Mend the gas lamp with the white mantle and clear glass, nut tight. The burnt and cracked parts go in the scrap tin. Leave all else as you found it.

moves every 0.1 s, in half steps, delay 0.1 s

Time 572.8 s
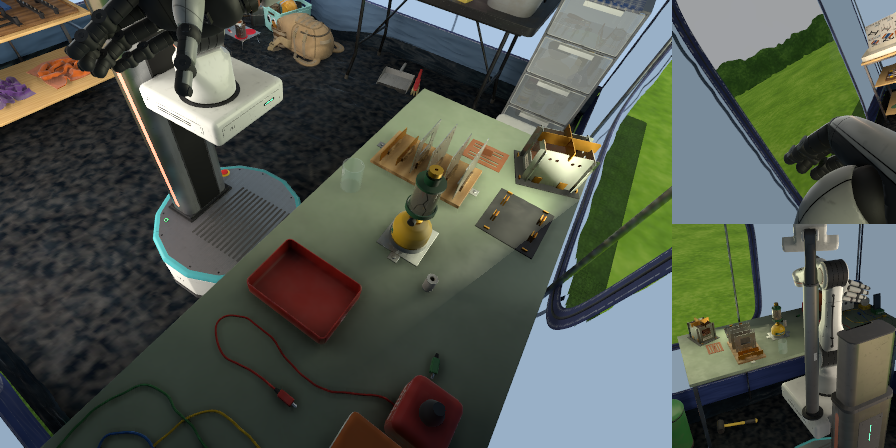C553 R434573370469542415406496533136t521485675i530648677m506649678r482650673l460647646e417518483

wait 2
Ri501500500m501500500r500485502l500497502
Ri503500500m502500500r501441491l502469509
Rm503500500r502417458l509424494
Ri502501500r503434425l510416453
Rr501473440l505452435
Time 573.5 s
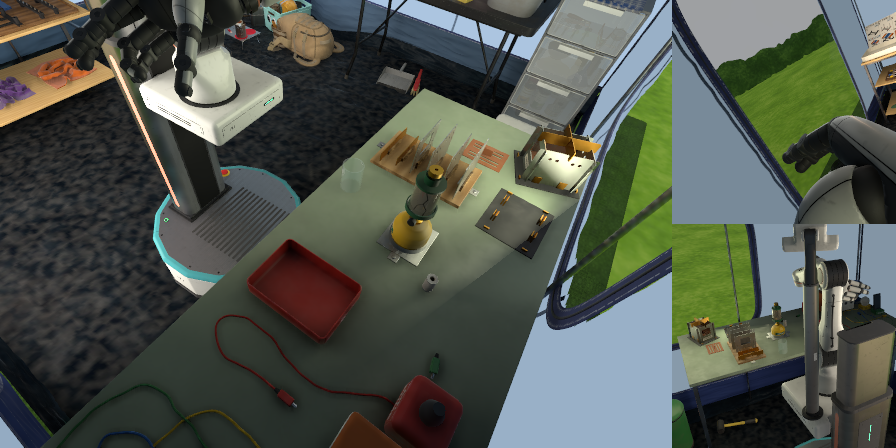C553 R434573370469542415406497533136t521485675i533649677m509649678r484561626l468566635e417518483

Rr501495474l502489452
Rr501500497l500500484
Rr501500497l501500497
Rr501500497l501500497 B502497500
Rr500500497l501501496 B506489500
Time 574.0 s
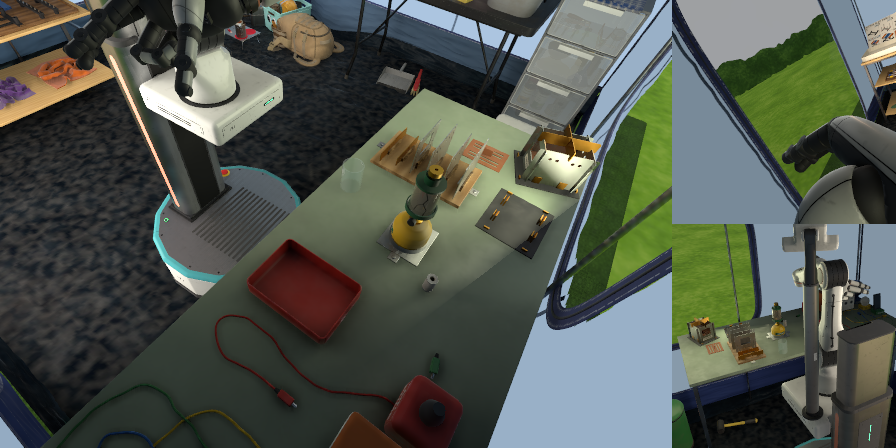C553 R434573369469542415406497533136t521484675i533648677m509649678r486557598l470555587e417518483

Rr500500497l500500498 B512477500
Rl500501499 B517466500
Rr500500498 B522457500
B526451500
B528446501
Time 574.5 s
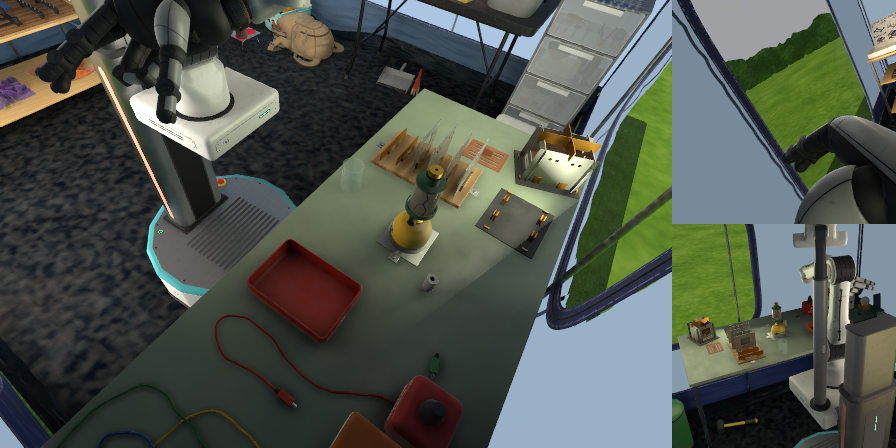C553 R432573348469542415406497533136t521484675i533648677m509649678r486557594l470556585e415518461

B529445501
B529444500
B527447500
B524453500
B521461500
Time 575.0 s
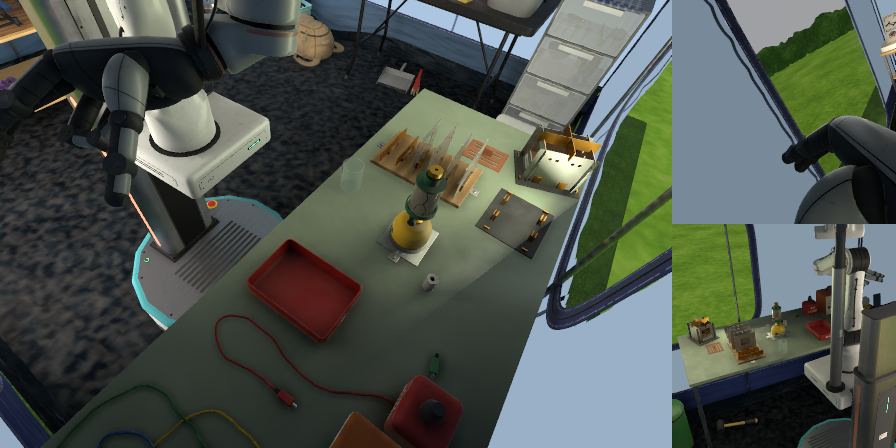C553 R429573314469542415406496533136t521484675i533648677m509649678r486557594l470556585e412518429

B516469500
B511479501
B505491500
hold
hold
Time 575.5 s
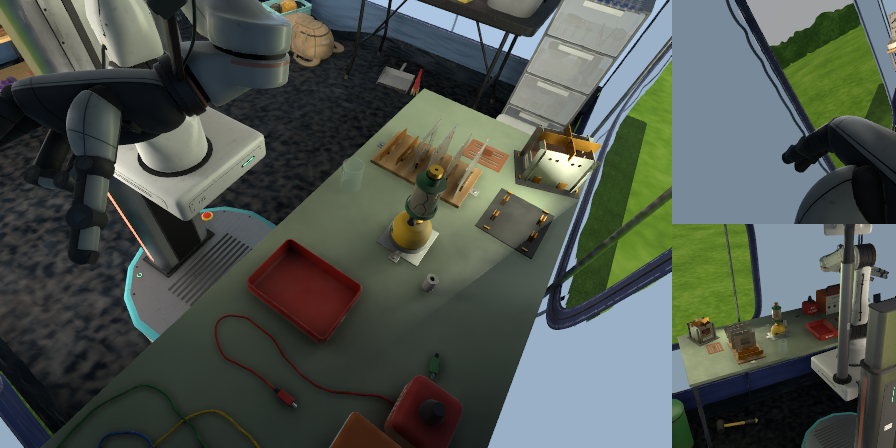C553 R428573304469542415406496533136t521484675i533648677m509649678r486557594l470556585e411518418

hold
hold
R510500503503498500500t500502501i501498501m500498500
R525498506507494500500t500507502i501492501m500493500
R546498512516488502500t500512501i500488500m500488500
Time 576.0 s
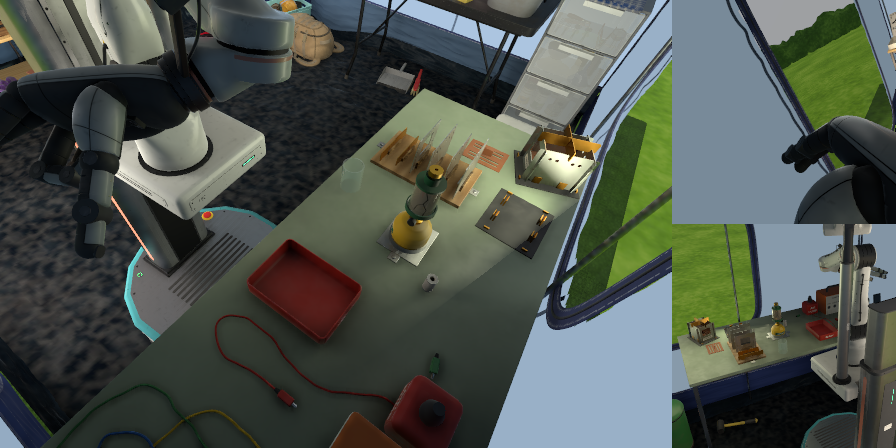C553 R431573305470544415405496531136t521487676i534643678m509646678r486557594l470556585e411518418

R567498517520484503500t500513501i500489500m500488500
R583498522525480504500i500490500m500488500
R590498523526478505500i500488500m500488500
R591498525526476505500i500489500m500488500
R591498528528474503500t500502498i500490500m500488500
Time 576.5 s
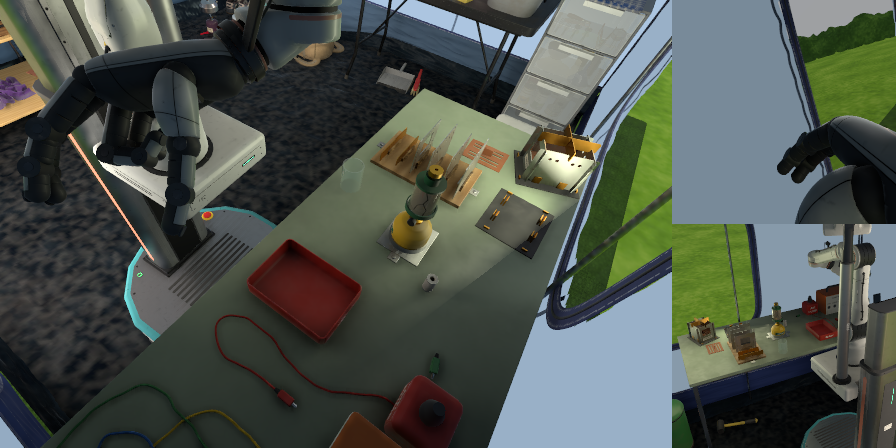C553 R456574312484564425401486509101t521501677i534622678m509623678r486557594l470556585e413518415

R590498530526472505500t500508499i500489500m500488500
R590498533526472505500t500510500i500489500m500488500
R590498533526472505500t500511500i500488500m500488500
R589498534525470506500t500511500i500488500m500488500
R588498536524470505500t500511500i500489500m500489500
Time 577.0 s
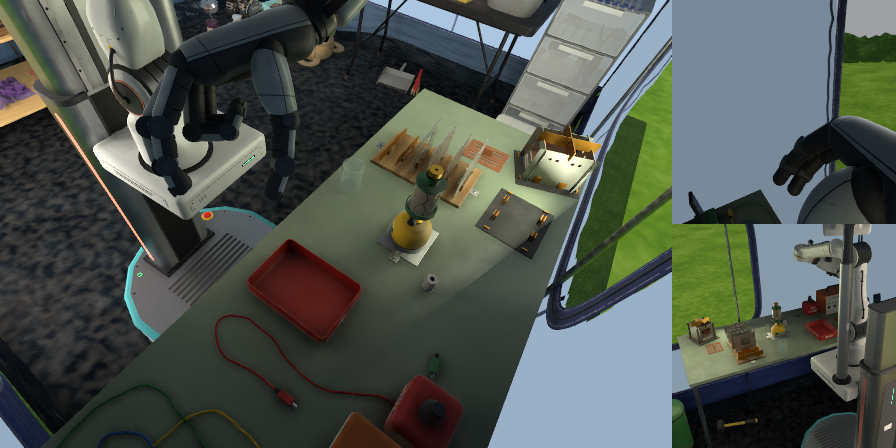C553 R482574323497580440404481479065t521517677i534603678m509603678r486557594l470556585e419518412

R587498537524470505500t500511500i500494500m500495500
R582500537522470507500t500511500i500497500m500497500
R581500538521468506500t500511500
R583498539521468506500t500503499i500497499m500497499
R583498542521468506500t501514497i499492498m500492498r500501497l500500497
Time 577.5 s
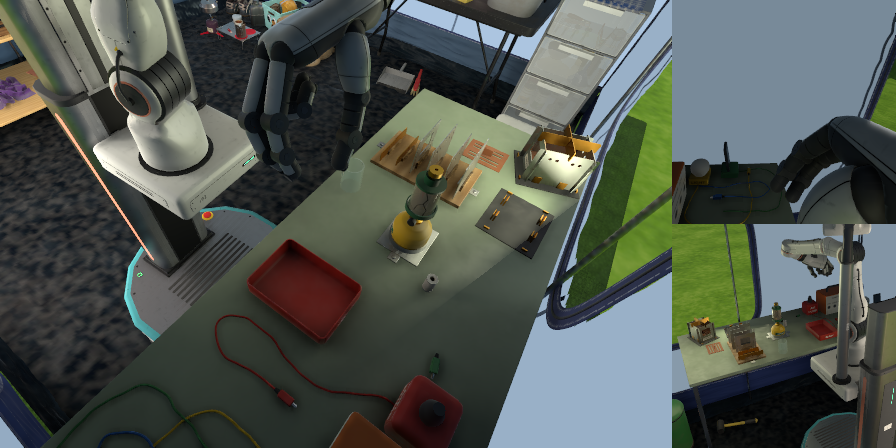C553 R505575334504591458415481450045t522531676i534596678m509597677r486557594l470556584e428519410

R580498543521468506500t500504500i500501500m501500500r500501500l500499500
R576498545521468506500t500507500i500499500m500499500r500500499l500500499
R578498546518466506500t499497501i501504501m500504501r500500501l500500502
R576498545518466506500
R574498545518468506500
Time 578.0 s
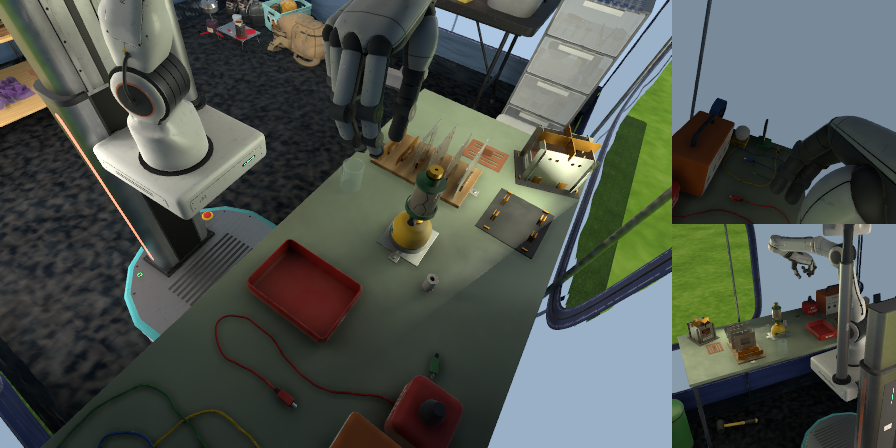C553 R525575347506597475433485427040t521536676i534597678m509597678r486557593l469555585e438521409

R572498547515466506500i500501500l501500500
R573500549515466506500
R570498550515466506500
R568498549515466506500
R566498549514466505500
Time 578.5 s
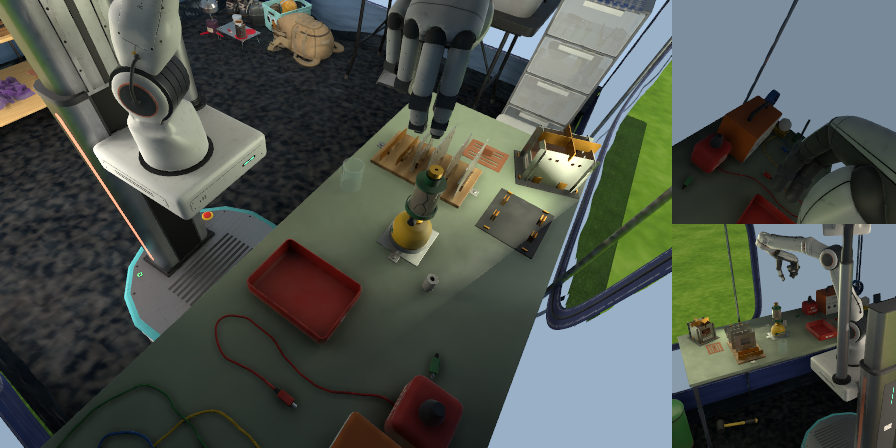C553 R546575363502600492463494408042t521535676i534598678m509598678r486557594l470556585e449525410

R559498544512468504500
R550496540512472504500
R534496528509480502500
R520498517506488499500
R507498508
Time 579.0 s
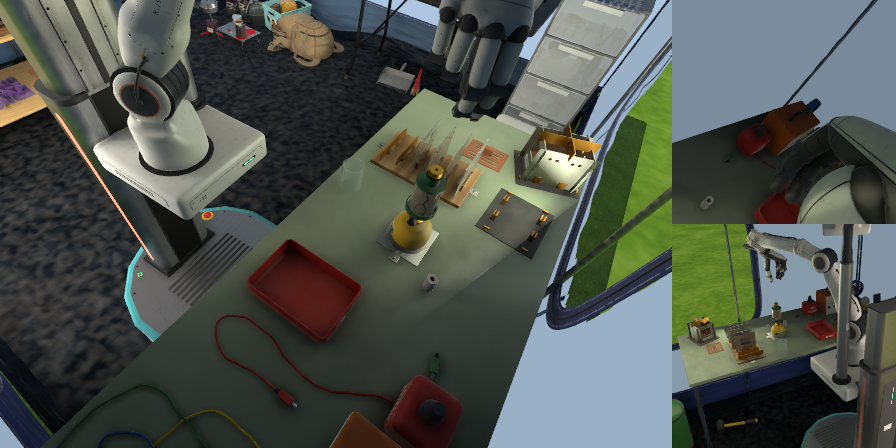C553 R557575371499600500481499402042t521535676i534598678m509598678r486557594l470556585e457529411

R500496500501498498500
hold
R497498498
hold
hold
R494496501
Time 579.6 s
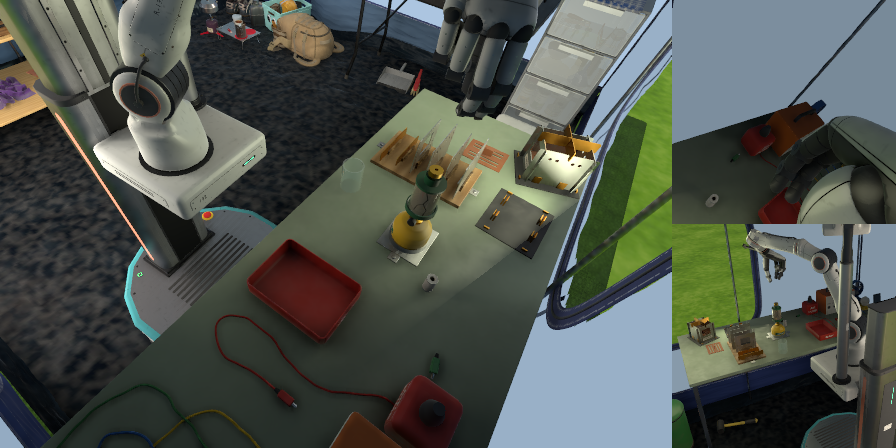C553 R557575372500600500482500402042t521535676i534598678m509598678r486557594l470556585e457529411

R493496500
hold
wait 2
R496500499
R496512499e500514500
R497528500e500532500
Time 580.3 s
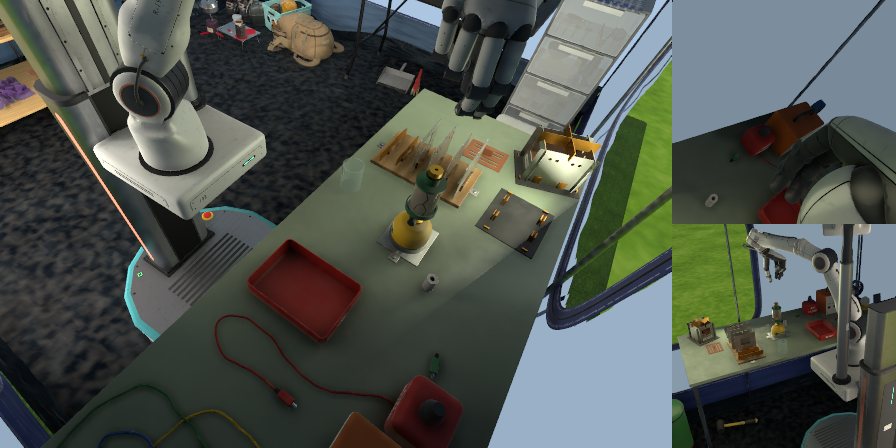C553 R557576372500600500482500402042t521535676i534598678m509598678r486557594l470556585e456530411

R498542499e500542500
R498548499e497540500
R496544499e497538500
R496536499e497538500
R496534499e499540502
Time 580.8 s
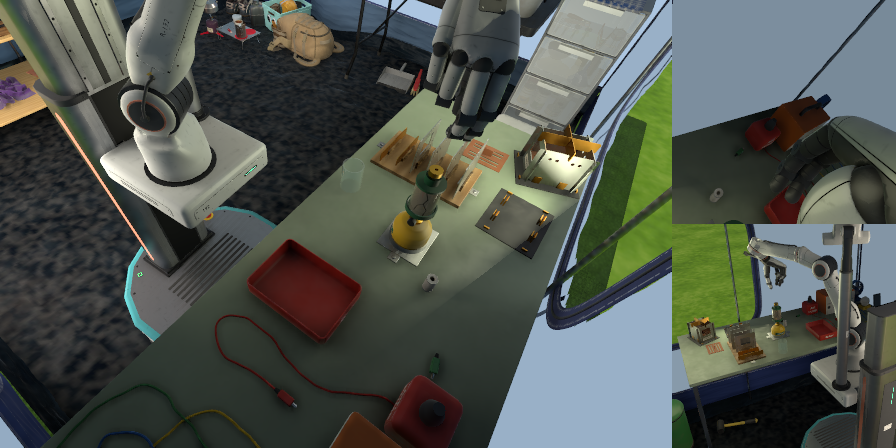C553 R557588372500600500481500402042t521535676i534598678m509598678r486557594l470556585e456541411

R496538499e500540500
R496540499e500540500
R498538499e500540500
R498536499e500540500
R496530499e500540500
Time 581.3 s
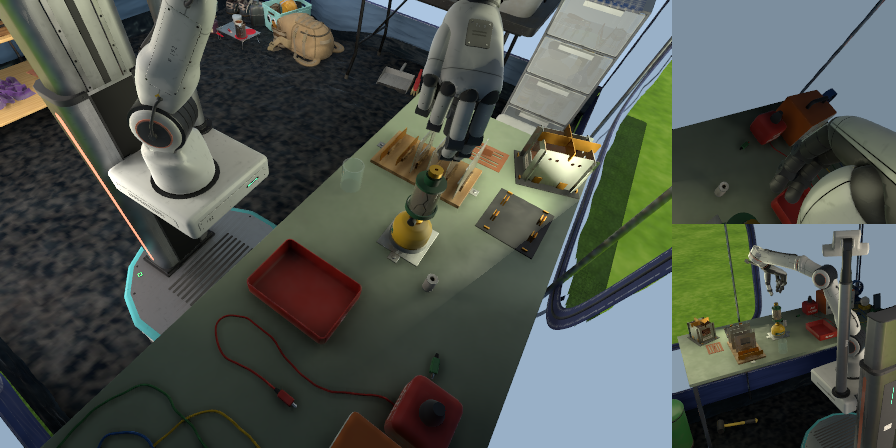C553 R557599372500600500482500402042t521535676i534598678m509598678r486557594l470556585e456552411

R496520499e500538500
hold
hold
hold
hold
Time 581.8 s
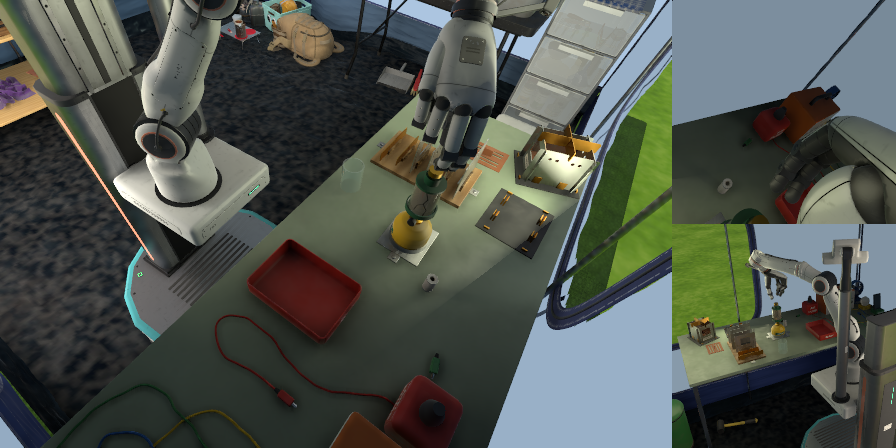C553 R557603372500600500482500402042t521535676i534598678m509598678r486557594l470556585e457556411

hold
R494510501
R494524501
R493538502
R493546502500500497500
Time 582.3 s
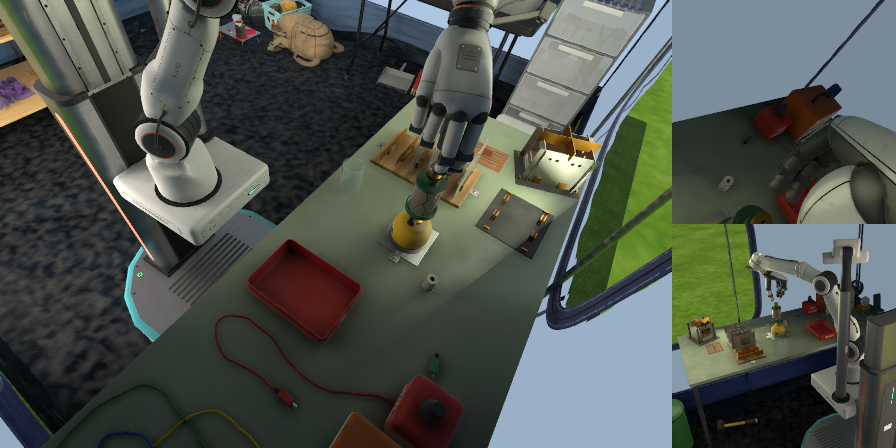C553 R556608372500600500482500402042t521535676i534598678m509598678r486557594l470556585e455556411

R493542502
R494528501
R496512499500500500500
hold
hold
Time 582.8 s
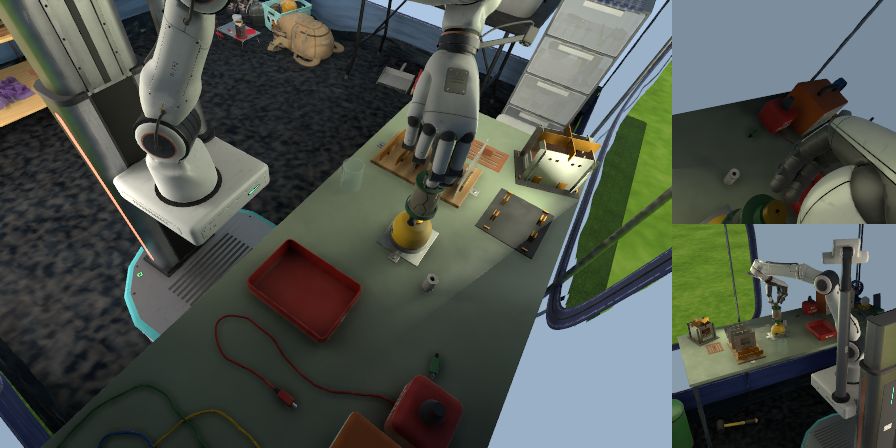C553 R556615372500600500482500402042t521535676i534598678m509598678r486557594l470556585e454555411

hold
Rt500505500i500494500m500495500
Rt500510500i500489500m500489500
Rt500511500i500488500m500488500
Rt500510500m500489500
Rt500497500i500494500m500495500
Rt500504499i499497499m500499499
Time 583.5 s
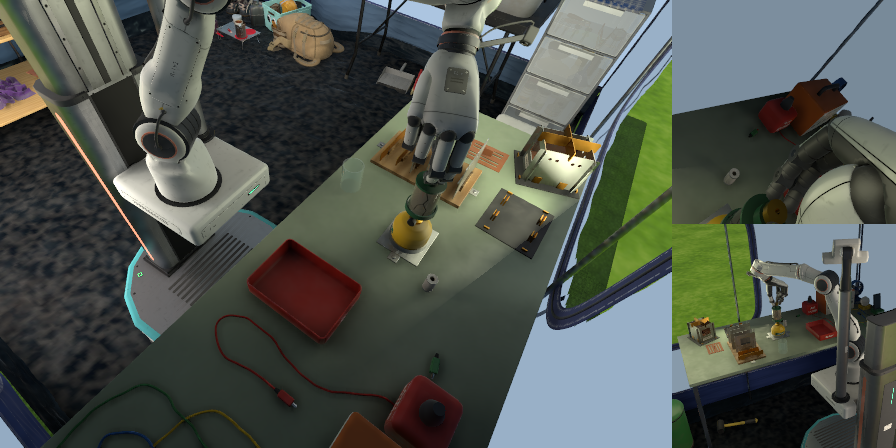C553 R556615372500600500482500402021t521543677i534586679m509584678r486557594l470556585e454555411

Rt501515495i498493497m500496497r500500497l500500497
Rt502525492i498490496m499492496r500500496l501500496
R498498499500482500500t502525492i498489496m499492496r500500496
R498496496500448500500t503526491i498487495m499491495r500500496l501501496
R496496495500424500500t503526491i497486495m500491496r500500496
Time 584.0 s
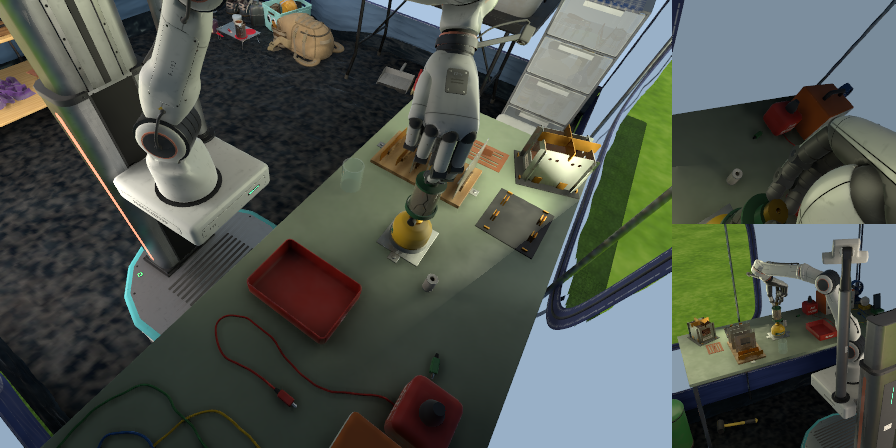C553 R556615372499600500499500400017t523545676i534585678m508581676r486557589l470556580e448552412

R499496494498412499500t501527491m500493497r500501496l501501497
R501494496500408497500t497527491m500495498r499501496l500501497
R502494497501416496500
R502494497501426496500t494526491i498484495m501497499r499501496l500501497
R501494496500430497500
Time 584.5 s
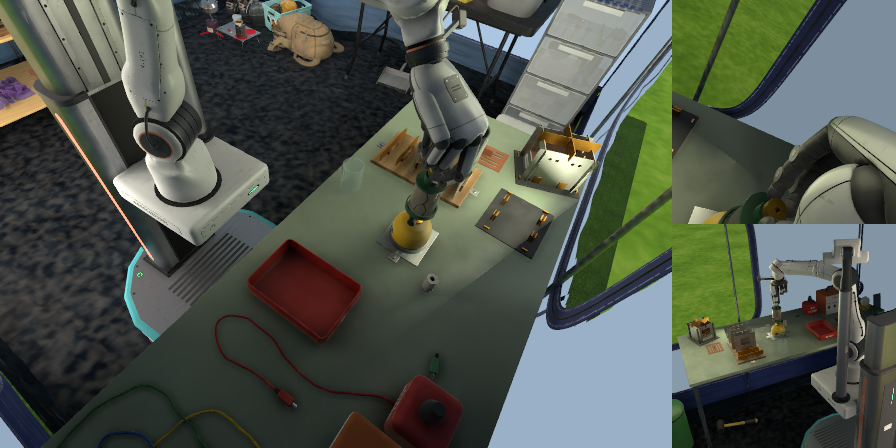C553 R556615372498600501570502429015t527546676i533586678m508579675r486558583l470558575e429547411

R501496496500436497500t493526491i498485495l500501497
R501496496501442496500m500494497r500502498
R499496494501444496500
R499496494501446498500
R501496496501446498500i497487495r499502499
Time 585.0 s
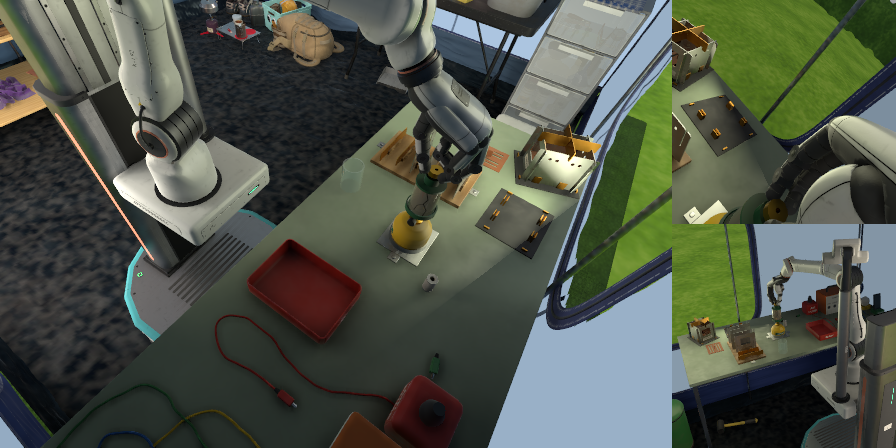C553 R556615372499600500598501482016t522546676i534584678m509582676r486560580l469559572e427547410

R502496494501444498500
R502496494501444498500
R502496494501454498500
R502496494501474498500
hold
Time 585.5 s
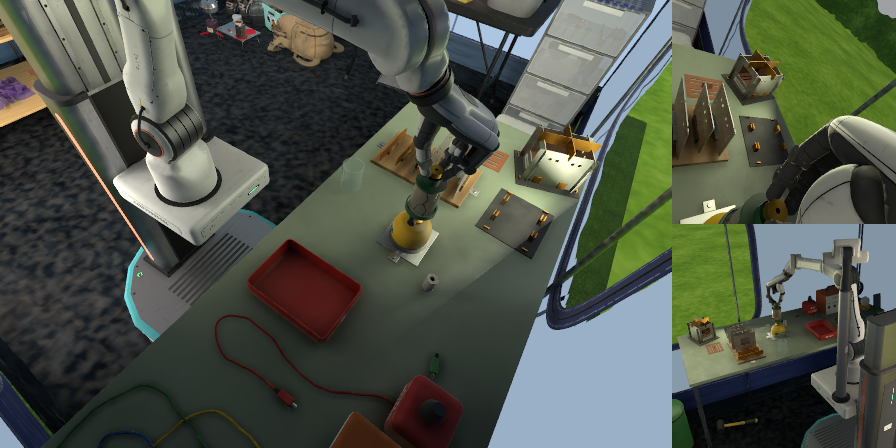C553 R557615372500600500598500520016t522546676i534584678m509582676r485561579l469559572e432548405

hold
Rt498522492i497488496m500494498
Rt499509497i499495498m500498499
Rt500499500i500501500m500501500
Ri500501500
Rt499499500i500502500m500502500
Rt499499500i500502500m500503500
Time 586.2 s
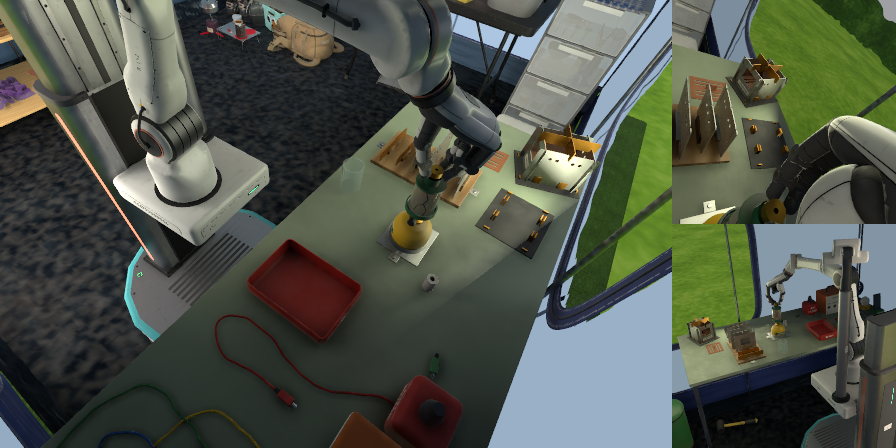C553 R557615372500600500598500520021t523542677i535587678m509583676r485561579l469559572e433548405

Rt499497500i500504500m500506501r500500501l500500501
Rt499491500i499511500m500512501r500499502l500499502
Rt499487500i499513500m500515501r500497508l501497507
Rt500492500r500498505l501498505
Rt500497500m500506501r500498509l501498507
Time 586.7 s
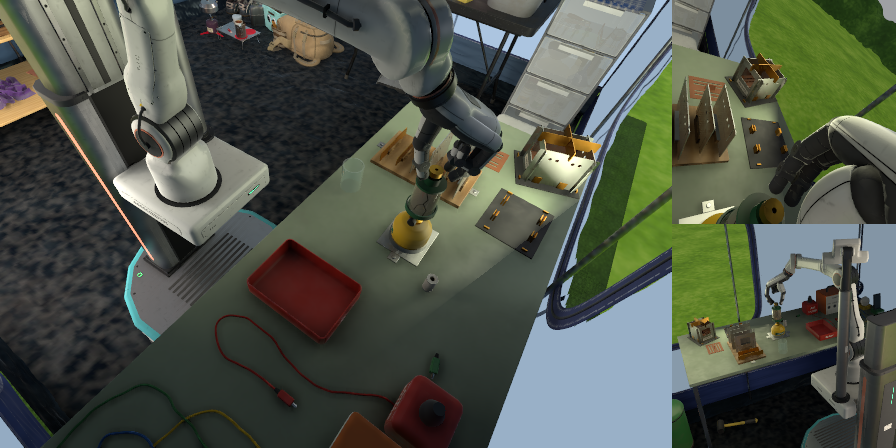C553 R557615371500600500598500520047t521531677i534600678m509598677r485559585l469556577e433548405

Rr500499507l501499506
Rr500499506
R507498508l501500502
R518496513l501500501
R524496498500512500500
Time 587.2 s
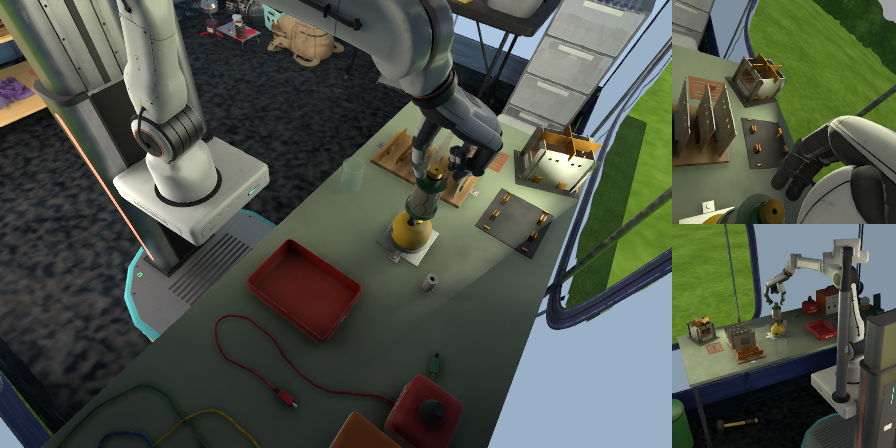C553 R558615373500600500598500520050t521530677i534602678m509602678r486557593l470555584e434549405

R522498474500528500500
R526498469501536498500
R533498480500538497500t499505500
R534498495498538499500t500507499
R527498510498538499500t503508499
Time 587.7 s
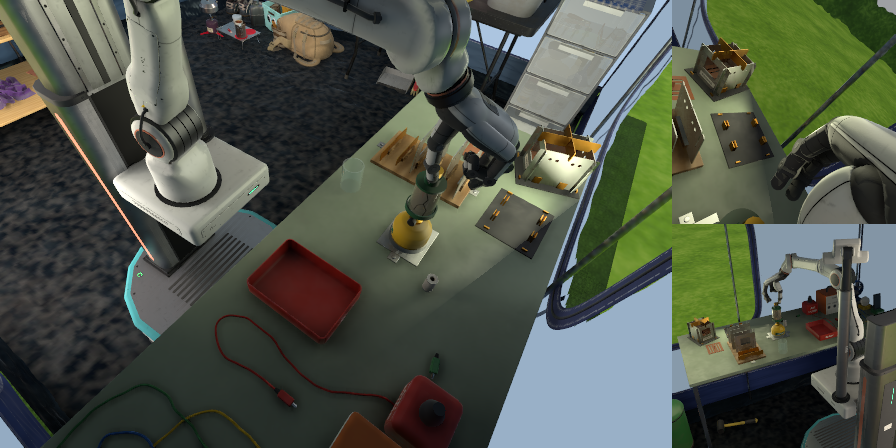C553 R567614367499600501599501488053t516527677i534602678m509602678r486557593l470555584e438550404

R514496521500538497500t506507499
R500496530500540497500t509504500
R482496531498540499500t511499501
R467498520498538499500t508493502
R458500503500538500500t503490502
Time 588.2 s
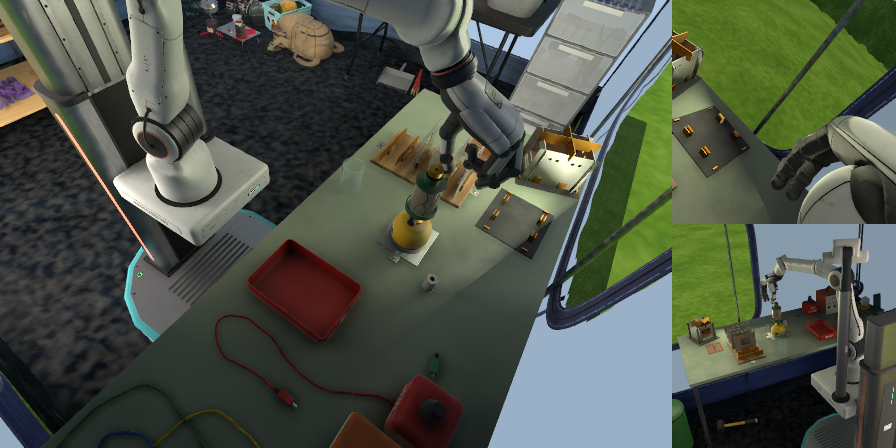C553 R566614373501600501588500453041t526540675i534602678m509602678r486557594l470555584e434548409

R454498488499538502500t499489502
R460498473499538502500t497492501
R469498462499536502500t494494501
R484498455500536500500t494499500
R498498456499538502500t495503500
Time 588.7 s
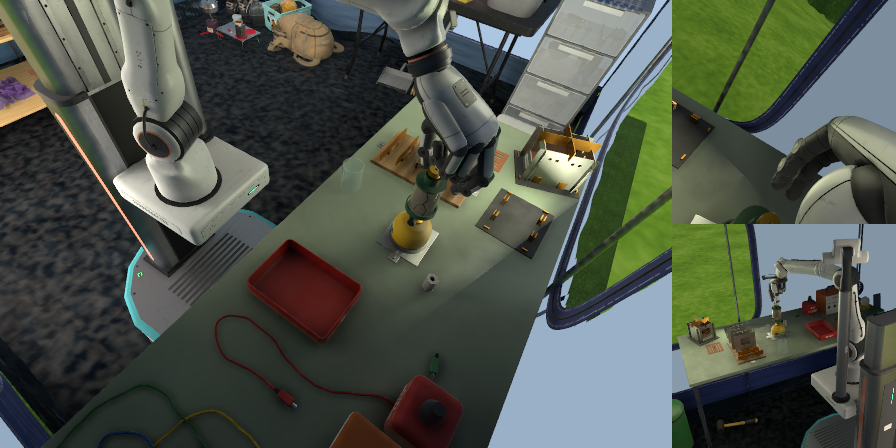C553 R557614365501600500566499425057t523524678i534602678m509602678r486557594l470555584e430547410

R512500464500538503500t497505499
R522500477499536502500t500508499
R526500492499538502500t503509499
R524500511500538500500t507507500
R515500526500538500500t510503500
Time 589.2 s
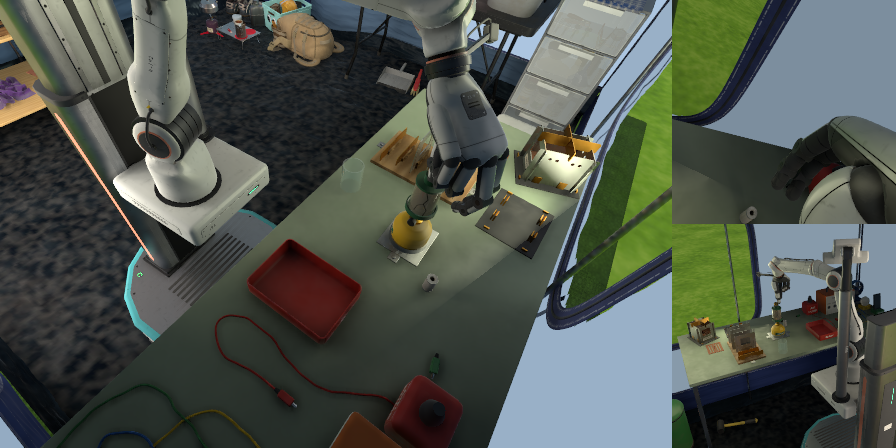C553 R562614360501600500535500407045t515536675i534602678m509602678r486557594l470555584e443551408

R502500537500538500500t510497501
R484502538500538500500t506493501
R468502533502538501500t502489502
R457500520500538503500t497489502
R451500506502536504500t494491501
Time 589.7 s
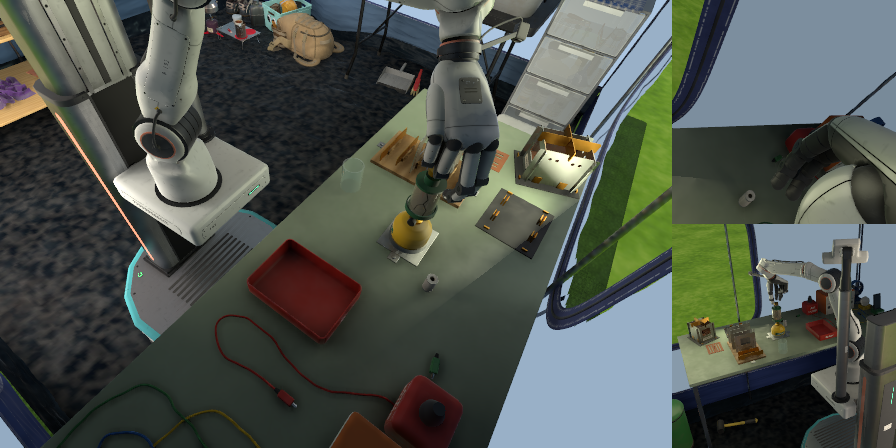C553 R559614367502600499503499400047t530533676i534602678m509602678r486557594l470555584e449553411

R451500488503536502500t492496500
R459500474502536501500t492501500
R472500467500538503500t494505499
R486500465500538503500t497509499
R503500470500538503500t502511499
